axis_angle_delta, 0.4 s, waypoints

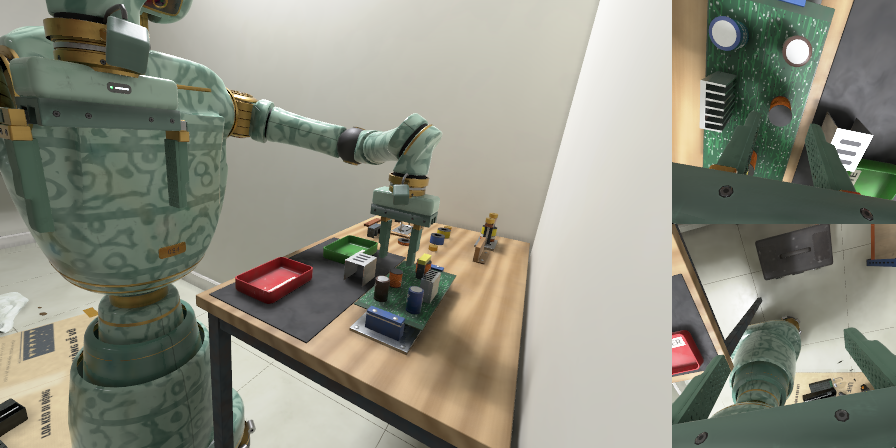R 426 -211 228, 0 0 -100, 0 -100 0, 110. L 581 184 94, -2 1 -100, -100 1 2, 44. Base. Camera 761 -361 316, -48 83 -29, 85 52 8

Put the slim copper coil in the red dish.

right position: 0.0 0.0 0.0
left position: 0.4 -0.1 -3.6; rotation: 0.16 -0.97 -0.17 0.6
base: 0.0 0.0 0.0
